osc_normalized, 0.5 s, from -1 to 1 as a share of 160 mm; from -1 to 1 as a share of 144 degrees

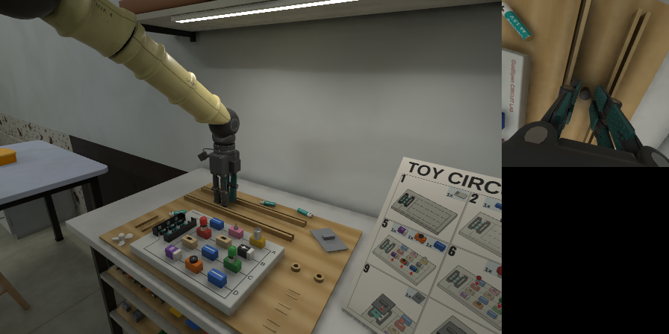R 908 -433 841, 0 1 -100, 89 -46 -1, 27. Camera 197 -602 1213, 93 12 -35, 13 -99 1

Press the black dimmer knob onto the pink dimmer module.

[0.002, -0.001, -0.052, 0.000, 0.001, 0.001, 0.82]
